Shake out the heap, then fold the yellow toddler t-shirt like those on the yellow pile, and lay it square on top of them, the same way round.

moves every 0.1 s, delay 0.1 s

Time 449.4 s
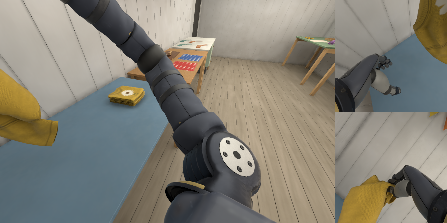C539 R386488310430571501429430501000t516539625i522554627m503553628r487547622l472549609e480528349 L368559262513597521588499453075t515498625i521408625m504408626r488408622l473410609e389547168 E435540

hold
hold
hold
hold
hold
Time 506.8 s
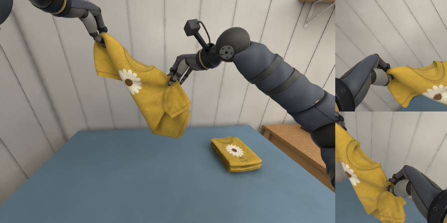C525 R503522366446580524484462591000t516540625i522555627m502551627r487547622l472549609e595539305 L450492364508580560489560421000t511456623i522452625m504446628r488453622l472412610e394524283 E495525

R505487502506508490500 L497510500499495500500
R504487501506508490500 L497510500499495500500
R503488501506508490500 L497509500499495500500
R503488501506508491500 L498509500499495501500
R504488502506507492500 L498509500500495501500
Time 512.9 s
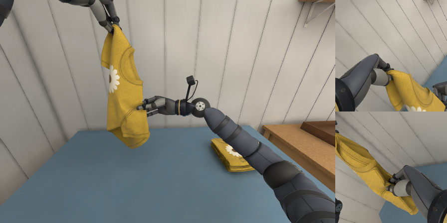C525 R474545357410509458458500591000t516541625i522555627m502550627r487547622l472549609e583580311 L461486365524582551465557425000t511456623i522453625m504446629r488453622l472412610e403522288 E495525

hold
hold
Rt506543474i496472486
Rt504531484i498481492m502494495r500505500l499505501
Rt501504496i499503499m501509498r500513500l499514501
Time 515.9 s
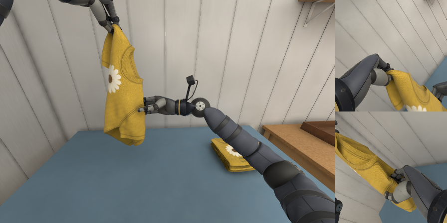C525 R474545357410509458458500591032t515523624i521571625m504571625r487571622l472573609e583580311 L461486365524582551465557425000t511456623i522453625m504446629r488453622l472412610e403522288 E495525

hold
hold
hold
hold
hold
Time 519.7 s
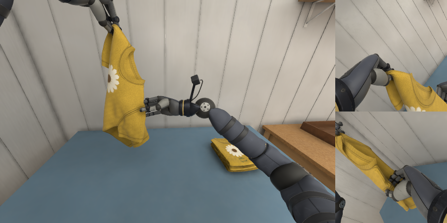C525 R477544354410509458458500591016t515531624i521564625m504559625r487558622l472561609e587580309 L461486365524582551465557425000t511456623i522453625m504446629r488453622l472412610e403522288 E495525

Rt500504500m500496500r500494499l501494500
Rt500504500i500496500m500495500r500494500l500494500
Rt500504500i500496500m500495500r500495500l500494500
Rt500504500i500496500m500495500
Rt500505500i500496500m500495500
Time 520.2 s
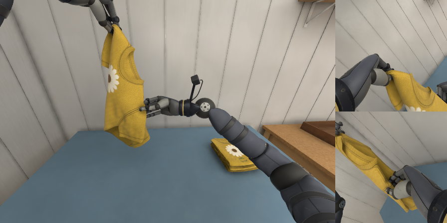C525 R477544354410509458458500591003t515537624i521558625m504552625r487549622l472551610e587580309 L461486365524582551465557425000t511456623i522453625m504446629r488453622l472412610e403522288 E495525

Rt500505500i500496500m500495500r500499500
Rt500506500i500496500
Rt500507499i500495500
Rt500508499i500494500
Rt500504499i499493499
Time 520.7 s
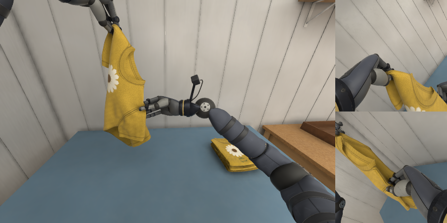C525 R477544354410509458458500591000t515540626i522554626m503549627r487547622l472549610e587580309 L461486365524582551465557425000t511456623i522453625m504446629r488453622l472412610e403522288 E495525

Rt500506498i499496498
Rt501523491i498488495m501493496
Rt504538481i498480490m502489493
Rt506546473i497474487m502486491
hold
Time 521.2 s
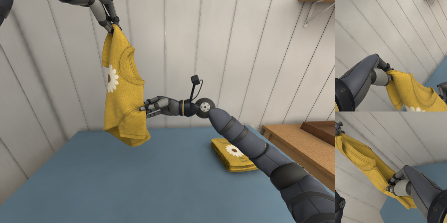C525 R477544353410509458458500591000t515541625i521553626m503548626r487547622l472549610e587580309 L461486365524582551465557425000t511456623i522453625m504446629r488453622l472412610e403522288 E495525

Rm503487493
hold
R501500500500500501500
Rm501486492
hold
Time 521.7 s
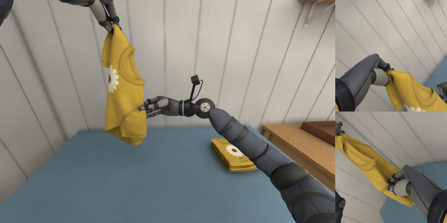C525 R477544353410508458458500591000t516543625i522553626m505549626r487547622l472549610e587581309 L461486365524582551466557425000t511456623i522453625m504446629r488453622l472412610e403522288 E495525

hold
hold
hold
hold
hold
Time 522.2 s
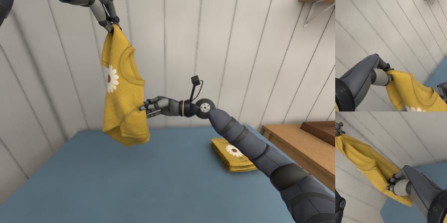C525 R477544353410508458458500591000t516543625i522553626m504548626r487547622l472549610e587581309 L461486365524582551465557425000t511456623i522453625m504446629r488453622l472412610e403522288 E495525

hold
hold
hold
hold
hold
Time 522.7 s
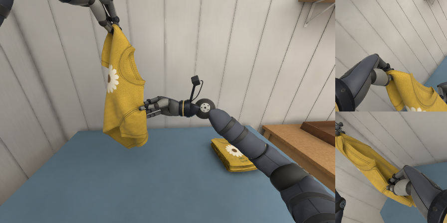C525 R477544353410508458458500591000t516543625i522553626m504548626r487547622l472549610e587581309 L461486365524582551465557425000t511456623i522453625m504446629r488453622l472412610e403522288 E495525

hold
hold
hold
hold
hold
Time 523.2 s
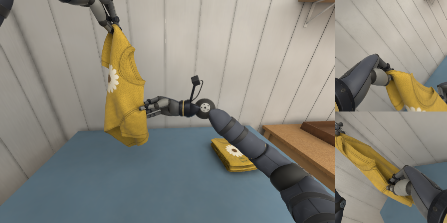C525 R477544353410508458458500591000t516543625i522553626m504548626r487547622l472549610e587581309 L461486365524582551466557425000t511456623i522453625m504446629r488453622l472412610e403522288 E495525

hold
hold
hold
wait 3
R504498502502501497500 L499500500500499500500
R508495503504502495500 L497500499500498500500
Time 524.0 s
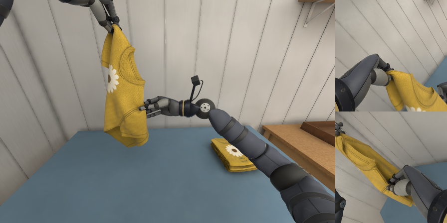C525 R477544353410508458458500591000t516543625i522553626m504548626r487547622l472549610e587581309 L461486365524582551466557425000t511456623i522453625m504446629r488453622l472412610e403522288 E495525

R511493504506503494500 L496500499500498500500
R514491505506504494500 L497500500500498501500
R518489507507505494500 L499500500500497501500e496497495
R521487508508505493500 L500500500500496500500
R523485508508505493500m502483489 L500501500500496500500
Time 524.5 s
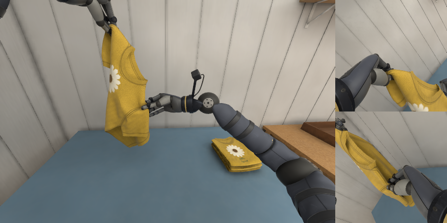C525 R480543354410523463462496592000t516545625i522554626m503552629r487547622l472549610e591574309 L458486364522582553469557424000t511456623i522453625m504446629r488453622l472412610e402521287 E495525

R524484508508505493500 L500501500500497501500
R523483508509505492500 L499501500500497501500
R524484509509506491500 L498501499500496500500
R526483510509506491500 L500501500500496500500
R527484511510506491500 L501502501500496501500
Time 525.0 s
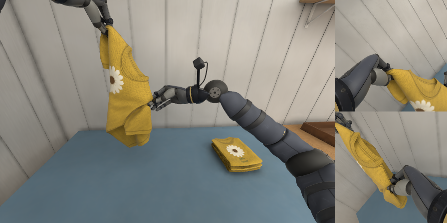C525 R486539356413542474467489594000t513544624i522551626m504552629r487547622l472549610e595565309 L455487364518582554474557422000t511456623i522453625m504446629r488453622l472412610e401521286 E495525

R528484512510507491500 L502503501500496501500
R528484512510507490500 L502503501500495501500
R528483513511507489500m501481488 L501503501500495501500
R530483514511508489500 L503503502500496501500
R532482514511508490500 L505503503500496501500
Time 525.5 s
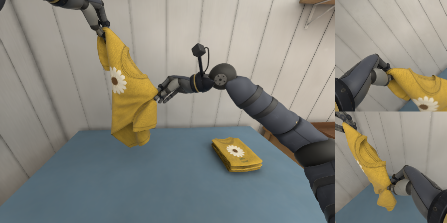C524 R491534358421560489471478593000t513544624i522551626m504553629r487547622l472549610e597556308 L452488364514582556481558420000t511456623i522453625m504446629r488453622l472412610e400522285 E495525

R530483513511508490500e507477493 L505504502500495500500
R527482512510509489500 L503504501500495500500
R526481511509511489500 L502504501500495501500
R525481511508511489500 L503505502500495501500
R525481511508511490500 L504506502499495501500
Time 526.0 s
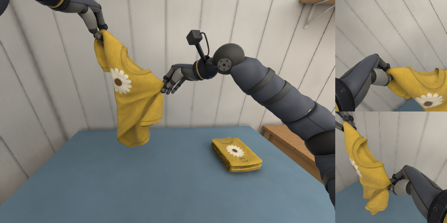C524 R497528361435575510477468592000t515544625i523551626m504548626r487547622l472549610e597545306 L450491364509582557488558419000t511456623i522452625m504446629r488453622l472412610e398522284 E495525

R525481511509511490500 L504508502499495501500
R522481510509511490500 L503508501500496500500
R515482507508510490500m501490494 L501509500500496500500
R510482504508509490500 L500509500500495500500
R507484503507508490500 L498509500500495501500
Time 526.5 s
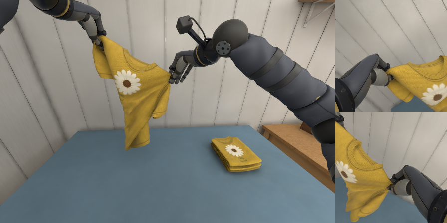C525 R504520365454583530486459590000t514545624i523552626m504545624r487547622l472549610e593535304 L448495364504582557495558418000t511456623i522452625m504446629r488453622l472412610e395523283 E495525

R506484504507508490500 L497510500500496501500
R504484503507508491500 L497510499500496500500
R505485504507508491500 L498509500500496499500
R505486504506507492500 L500509501499497500500
R507486505506507493500 L501509501499497500500
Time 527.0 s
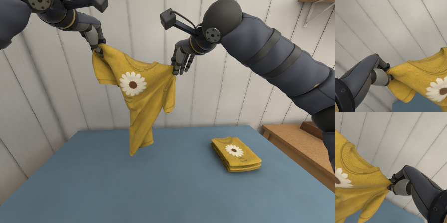C525 R506513367474585545489451587000t514545624i523552626m504545624r487547622l472549610e588526304 L447500364499582558501558418000t510456623i522452625m504446629r488453622l472412610e394525283 E495525

R508485504506507493500 L502509500500497500500
R508484504506507493500 L502508500500497500500e498500498
R508485504506507494500 L502507501500497501500
R508487504505506495500 L502506500
R508490503504504497500t507540475 L503504500500499500500
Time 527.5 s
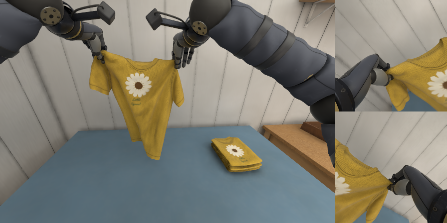C525 R508508369491584554492445583000t514545624i523552626m504545624r487547622l472549610e584521303 L446505364496582557506557418000t510456623i522452625m504446629r488453622l472412610e393526283 E495525

hold
hold
hold
R498500500 L499500500
hold
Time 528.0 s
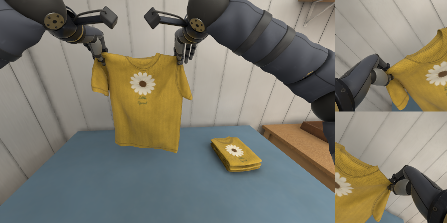C525 R510506370495582557493443582000t514546624i523553626m504545624r487547622l472549610e582519302 L447506364495582557506557418000t510456623i522452625m504446629r488453622l472412610e392526283 E495525

hold
L500499499
hold
hold
hold
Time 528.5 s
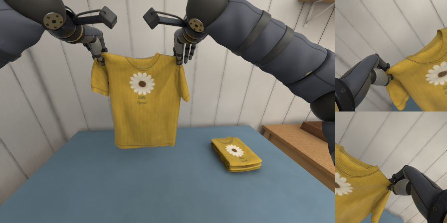C525 R510506370495582557493443582000t514546624i523553626m504545624r487547622l472549610e582519302 L446506364495582557506557418000t510456623i522452625m504446629r488453622l472412610e392526283 E495525

hold
hold
hold
R501499499 L501500500
hold
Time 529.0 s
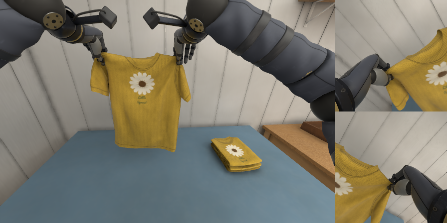C525 R510506370495582557493443582000t514546624i523553626m504545624r487547622l472549610e582519302 L446506364495582557506557418000t510456623i522452625m504446629r488453622l472412610e392526283 E495525

hold
hold
hold
hold
hold
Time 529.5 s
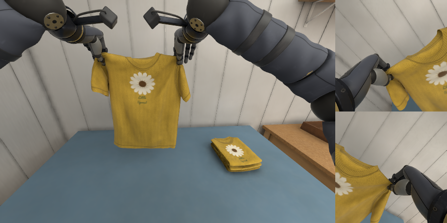C525 R510506370495582557493443582000t514546624i523553626m504545624r487547622l472549610e582519302 L447506364495582557506557418000t510456623i522452625m504446629r488453622l472412610e393526283 E495525

hold
hold
R500500500 L500499500
hold
hold
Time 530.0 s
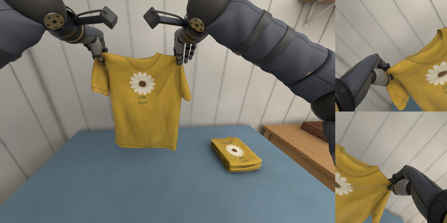C525 R510506370495582557493443582000t514546624i523553626m504545624r487547622l472549610e582519302 L447506365495582557506557418000t510456623i522452625m504446629r488453622l472412610e393526283 E495525

hold
hold
hold
hold
hold
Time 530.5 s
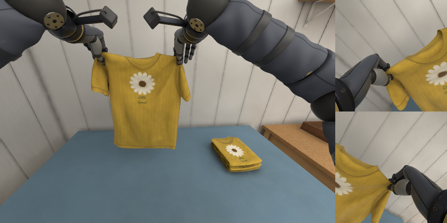C525 R510506370495582557493443582000t514546624i523553626m504545624r487547622l472549610e582519302 L447506365495582557506557418000t510456623i522452625m504446629r488453622l472412610e393526283 E495525

hold
hold
hold
hold
hold
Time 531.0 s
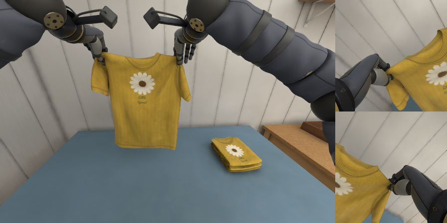C525 R510506370495582557493443582000t514546624i523553626m504545624r487547622l472549610e582519302 L447506365495582557506557418000t510456623i522452625m504446629r488453622l472412610e393526283 E495525

hold
hold
hold
hold
hold
hold
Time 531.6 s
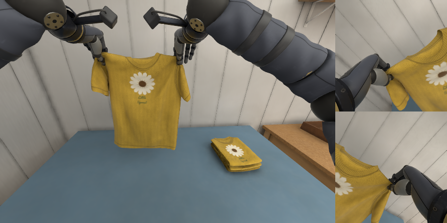C525 R510506370495582557493443582000t514546624i523553626m504545624r487547622l472549610e582519302 L447506365495582557506557418000t510456623i522452625m504446629r488453622l472412610e393526283 E495525

hold
hold
hold
hold
hold
hold
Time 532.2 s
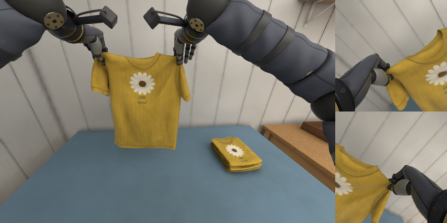C525 R510506370495582557493443582000t514546624i523553626m504545624r487547622l472549610e582519302 L447506365495582557506557418000t510456623i522452625m504446629r488453622l472412610e393526283 E495525

hold
hold
R499486508503500500500e494493498 L500486509503499500500
R497472518506500501500e487489498 L500471519506499500500
R496466526510500501500 L500466526510500501500
R497476525510500501500 L499476525510500501500
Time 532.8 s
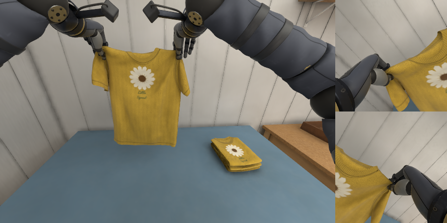C525 R509500374495579561493439579000t514546624i523553626m504545624r487547622l472549610e580517301 L447499369495579561507561421000t510456623i522452625m504446629r488453622l472412610e396524285 E495525

R500519501498500500500 L500519502498500500500
R502559476485500499500e520515503 L501559477485500498500e480517494
R503548476487500499500 L501549476487500499500
R501511492496500500500 L500512492496500500500
R498465520509500501500 L499465520509500501500
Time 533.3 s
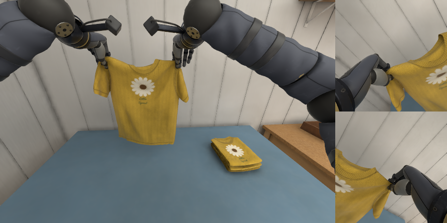C525 R509510373495583555493444583000t514546624i523553626m504545624r487547622l472549610e582520303 L447510368495583556507556417000t510456623i522452625m504446629r488453622l472412610e393528284 E495525

R497442537516500501500 L497441537516500501500
R499489513503500500500e493497500 L499488513503500500500e506495502
R502547480488500499500e516510501 L502547480487499499500e484511494
R503547476488500499500 L501546476488499499500
R502517490 L500517490
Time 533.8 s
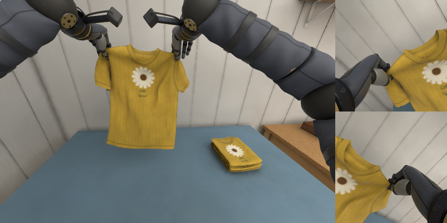C525 R509506377495581558493442581000t514546624i523553626m504545624r487547622l472549610e580520303 L447506372495582558507558419000t510456623i522452625m504446629r488453622l472412610e396527285 E495525

R500503503500500500500 L500503502500500500500
R499501508503500500500 L499501508502500501500
R499500506 L500501507502500500500
L500500502501500500500
hold
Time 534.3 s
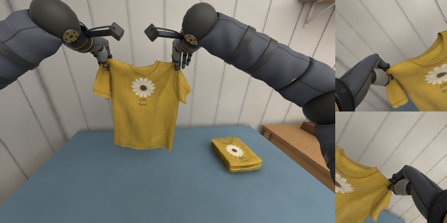C525 R509511377495582557493443582000t514546624i523553626m504545625r487547622l472549610e581522304 L446511372495582556507557418000t510456623i522452625m504446629r488453622l472412610e394529286 E495525

hold
hold
hold
R500500501
R500500501
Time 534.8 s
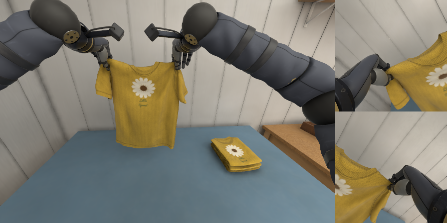C525 R509511377495582557493443582000t514546624i523553626m504545625r487547622l472549610e581522304 L447511372495582557507557418000t510456623i522452625m504446629r488453622l472412610e394529286 E495525

hold
hold
hold
hold
hold
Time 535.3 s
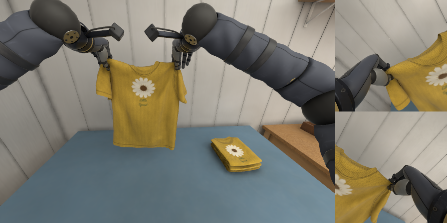C525 R509511377495582557493443582000t514546624i523553626m504545625r487547622l472549610e581522304 L446511372495582557507557418000t510456623i522452625m504446629r488453622l472412610e394529286 E495525

hold
hold
hold
hold
hold
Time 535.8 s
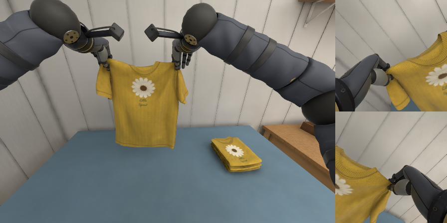C525 R509511377495582557493443582000t514546624i523553626m504545625r487547622l472549610e581522304 L446511372495582557507557418000t510456623i522452625m504446629r488453622l472412610e394529286 E495525

hold
hold
hold
hold
hold
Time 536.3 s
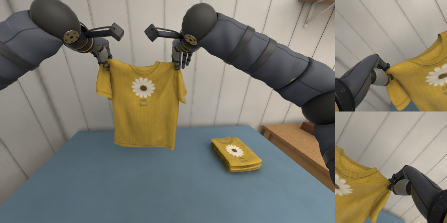C525 R509511377495582557493443582000t514546624i523553626m504545625r487547622l472549610e581522304 L446511372495582557507557418000t510456623i522452625m504446629r488453622l472412610e394529286 E495525

hold
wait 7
E502507
E507529
E513557
E517579
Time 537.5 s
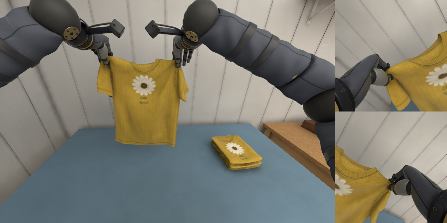C527 R510510378496582557493443582000t514546624i523553626m504545625r487547622l472549610e582521303 L448510373495582557506557418000t510456623i522452625m504446629r488453622l472412610e395528287 E495527

E518581
E513560
hold
hold
hold
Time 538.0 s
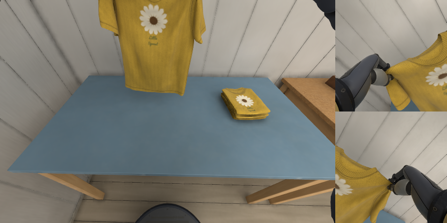C547 R522503380500582557500443582000t514546624i523553626m504545625r487547622l472549610e587513300 L459502380500582557500557418000t510456623i522452625m504446629r488453622l472412610e400520298 E500547

hold
hold
hold
R501500508501501500500 L500502508501500500500
R501501517502501500500 L500505517502500500500
R500503524502500500500 L499507523502500500500
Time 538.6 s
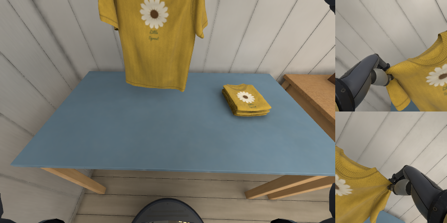C547 R522502381501582558501442582000t514546624i523553626m504545625r487547622l472549610e587513301 L460502381500582558499558418000t510456623i522452625m504446629r488453622l472412610e400521300 E500548

R500504527502500500500 L499508526503500500500
R501504527503500501500 L500510527503500499500
R501504528503500501500 L500510528503500499500
R501505530504500500500e489505506 L500511530503500500500e508507507
R501507531504500500500 L500513531504500500500e508508507
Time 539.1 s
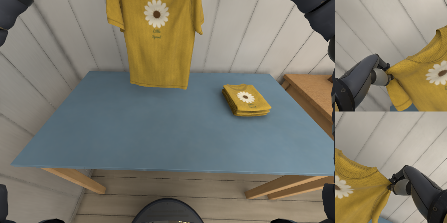C548 R523504395500579561501439579000t514546624i523553626m504545624r487547622l472549610e582517304 L460507395501579561500561421000t510456623i522452625m504446629r488453622l472412610e404525304 E500548

R500508530504500500500 L499514531504500500500e509509508
R500510529504500500500 L500514530504500500500
R500511528504500500500 L500514528504500500500
R500513526504500500500 L500514527504500500500
R500514524504500500500 L499515525504500500500
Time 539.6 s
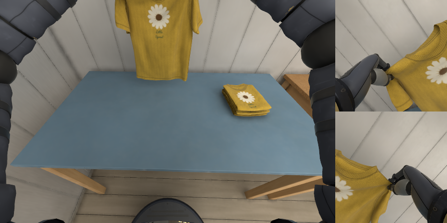C548 R523509412501575566501434575000t514546624i523553626m504545624r487547622l472549610e575521308 L460514412501575566499566425000t510456623i522452625m504446629r488453622l472412610e410529308 E500548

R500515522504500500500 L500514522504500500500
R501514519504500501500 L500512519504500500500
R500511515503500501500 L501510516503500500500
R500506508 L500506509
R500501502501500500500
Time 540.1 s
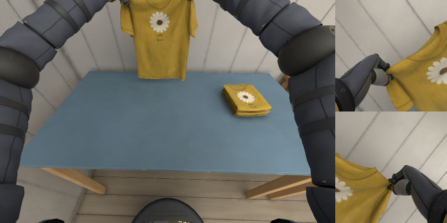C548 R523516424500571570501430571000t514546624i523553626m504545624r487547622l472549610e570527312 L460521424501571570499570429000t510456623i522452625m504446629r488453622l472412610e415534312 E500548

hold
L500499499
hold
hold
hold
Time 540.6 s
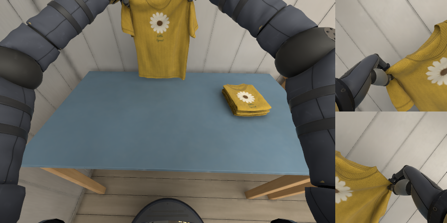C548 R523517424500571571501429571000t514546624i523553626m504545624r487547622l472549610e569527312 L460522425501571571499571429000t510456623i522452625m504446629r488453622l472412610e416535312 E500548

L500500500
hold
hold
hold
hold
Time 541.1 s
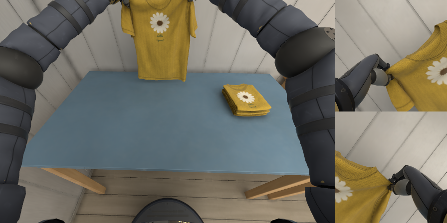C548 R523517424500571571501429571000t514546624i523553626m504545624r487547622l472549610e569527312 L460522425501571571499571429000t510456623i522452625m504446629r488453622l472412610e416535312 E500548

R500505496 L500505496
R499511492499500500500 L500510492499500500500
R500515491498500500500e512502498 L500513491
R500515490498500500500 L500513491498500500500e489503496
R500515489498500500500 L500515490
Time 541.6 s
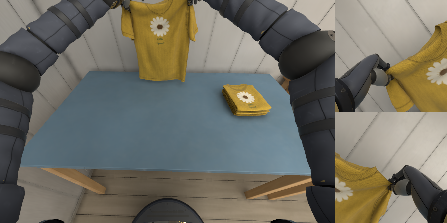C548 R523521422500572570501430572000t514546624i523553626m504545624r487547622l472549610e573528312 L460526423501571570499570429000t510456623i522452625m504446629r488453622l472412610e413537311 E500548

R499516488497500500500 L500515488498499500500
R500516487497500500500 L499516488497499500500
R500515487497500500500 L500514488497500499500
R501516485497500500500 L500515486496500500500
R500516484496500500500 L500516485496500500500
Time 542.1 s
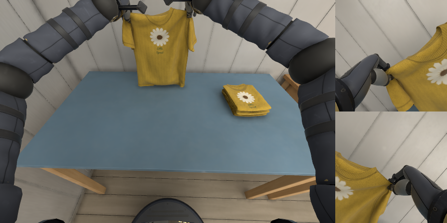C548 R523530415501575567501433575000t514546624i523553626m504545624r487547622l472549610e580531311 L460535416501574567500567426000t510456623i522452625m504446629r488453622l472412610e407541309 E500548

R500516483496500500500 L500516485496500500500
R499516482496500500500 L500516484496500500500
R500517481496500500500 L500517483496500500500
R500517481495500500500 L501517482496500500500e490501494
R501517481495500500500e510502496 L500516482495500500500
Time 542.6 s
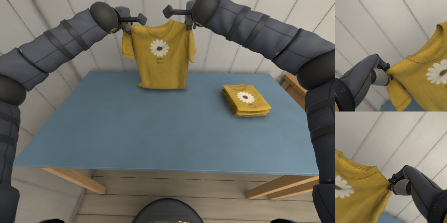C548 R523539405501579561501439579000t514546624i523553626m504545625r487547622l472549610e586535309 L460544408501579562500562421000t510456623i522452625m504446629r488453622l472412610e401544307 E500548

R500517480495500500500 L500516481495500500500
R500517479496500500500 L500518481495500500500
R499520479495500500500 L500519481496500500500
R501520480495500500500 L500519481496500500500
R500520479495500499500 L501520481495500500500
